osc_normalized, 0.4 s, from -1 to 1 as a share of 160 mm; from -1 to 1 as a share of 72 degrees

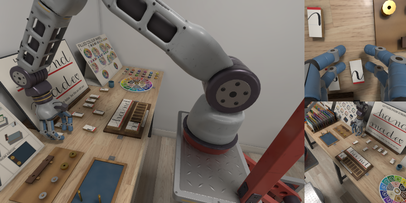R 803 15 38, -25 2 -97, 7 100 0, 32, tips 18 -24 147, 18 24 146, -18 27 147, -18 -27 147. Base. Camera 399 419 521, 10 -84 -54, -98 -18 9

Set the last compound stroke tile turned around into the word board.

[-0.002, -0.001, 0.006, 0.004, 0.005, 0.007, 0.45, 0.000, -0.014, 0.000, 0.000, 0.012, 0.000, 0.000, 0.002, 0.001, 0.000, -0.001, 0.000, 0.000, 0.000, 0.000]
